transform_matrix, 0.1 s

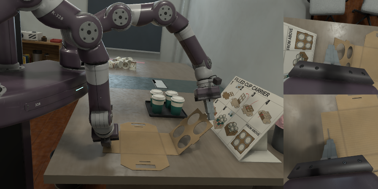R 189 218 20, -17 61 -77, 89 43 15, 0. L 555 392 156, 36 -34 -87, -88 -44 -19, 0. Base. Camera 549 -488 493, -31 90 -31, 93 35 10
right matrix: -0.422 0.890 -0.171 0.189 0.662 0.432 0.612 0.218 0.619 0.145 -0.772 0.020; gripper: 0.000
left matrix: 0.316 -0.879 0.357 0.555 -0.832 -0.437 -0.341 0.392 0.456 -0.190 -0.870 0.156; gripper: 0.000
base: 0.000 0.000 0.000

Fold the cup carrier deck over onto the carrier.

right matrix: -0.424 0.890 -0.168 0.188 0.669 0.433 0.604 0.218 0.611 0.143 -0.779 0.013
left matrix: 0.360 -0.894 0.266 0.516 -0.806 -0.442 -0.395 0.372 0.470 -0.072 -0.879 0.174
